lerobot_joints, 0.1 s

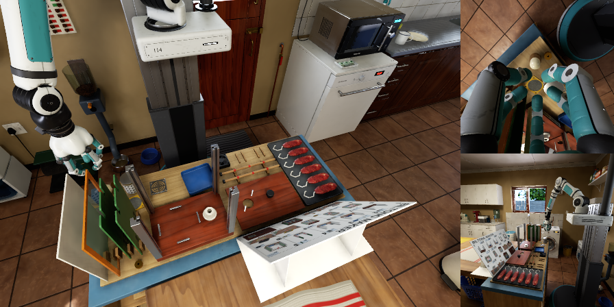R joints 46 43 111 0 26 -132, 391 -348 184, 0 0 -100, 7 100 0, 33, tips 0 -26 146, 22 -7 145, 14 19 145, -14 19 145, -22 -7 145. Torso joints 987. Base. Camera 940 -98 757, -60 25 -76, 35 94 4
{"j1.pos": 46.4, "j2.pos": 43.3, "j3.pos": 111.2, "j4.pos": -0.1, "j5.pos": 25.6, "j6.pos": -132.3, "grip.pos": 21, "thumb_x.pos": 0.0, "thumb_y.pos": -26.2, "thumb_z.pos": 145.8, "index_x.pos": 22.5, "index_y.pos": -7.4, "index_z.pos": 145.4, "middle_x.pos": 13.6, "middle_y.pos": 18.9, "middle_z.pos": 145.5, "ring_x.pos": -13.7, "ring_y.pos": 18.9, "ring_z.pos": 145.5, "little_x.pos": -22.5, "little_y.pos": -7.5, "little_z.pos": 145.5, "t1.pos": 987.2, "forward.pos": 0.0, "left.pos": 0.0, "turn_left.pos": 0.0}

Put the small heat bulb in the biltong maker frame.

{"j1.pos": 45.8, "j2.pos": 45.9, "j3.pos": 109.8, "j4.pos": 0.0, "j5.pos": 24.3, "j6.pos": -131.4, "grip.pos": 24, "thumb_x.pos": 0.0, "thumb_y.pos": -27.0, "thumb_z.pos": 146.5, "index_x.pos": 25.5, "index_y.pos": -8.4, "index_z.pos": 146.5, "middle_x.pos": 15.6, "middle_y.pos": 21.8, "middle_z.pos": 146.5, "ring_x.pos": -15.6, "ring_y.pos": 21.8, "ring_z.pos": 146.5, "little_x.pos": -25.6, "little_y.pos": -8.4, "little_z.pos": 146.5, "t1.pos": 987.2, "forward.pos": 0.0, "left.pos": 0.0, "turn_left.pos": 0.0}
